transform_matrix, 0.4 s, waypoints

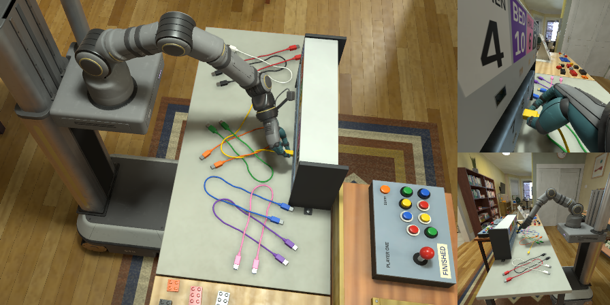R 591 -101 91, 64 -12 -76, -18 -98 1, 0, tips 7 32 102, 13 52 105, 6 37 53. Base. Camera 496 -831 1262, -6 51 -86, 99 12 0
matrix: 0.749 -0.177 0.638 0.591 -0.130 -0.984 -0.120 -0.101 0.649 0.007 -0.761 0.091; gripper: 0.000; thumb: 0.007 0.032 0.102; index: 0.013 0.052 0.105; middle: 0.006 0.037 0.053
base: 0.000 0.000 0.000

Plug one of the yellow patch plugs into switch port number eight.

matrix: 0.747 -0.170 0.643 0.599 -0.125 -0.985 -0.115 -0.098 0.653 0.006 -0.757 0.091; thumb: 0.016 0.057 0.090; index: 0.019 0.024 0.091; middle: 0.005 0.037 0.053
